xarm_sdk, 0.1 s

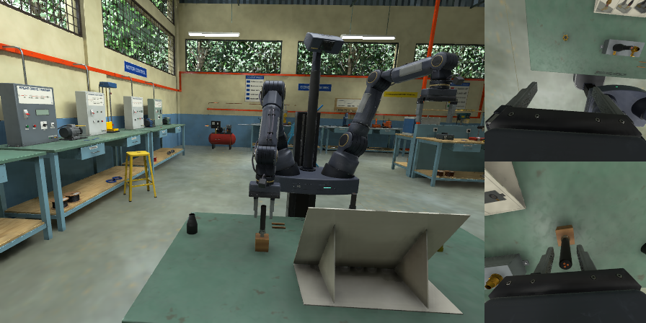R 516 -258 137, 0 0 -100, -5 -100 0, 45. L 313 421 500, 0 0 -100, 0 -100 0, 110. Base. Camera 1428 -295 515, -98 -5 -19, -6 100 3
right.set_servo_cartesian([516.1, -258.0, 136.7, 180.0, 0.1, -2.9])
right.set_gripper_position(346)
left.set_servo_cartesian([312.9, 421.3, 500.4, 179.9, 0.1, 0.0])
left.set_gripper_position(850)
base.move(0.0, 0.0, 0.0)

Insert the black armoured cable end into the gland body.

right.set_servo_cartesian([516.4, -258.3, 136.1, 179.9, 0.1, -2.9])
right.set_gripper_position(37)
left.set_servo_cartesian([312.9, 421.5, 500.3, 179.9, 0.1, 0.0])
base.move(0.1, 0.1, 0.0)
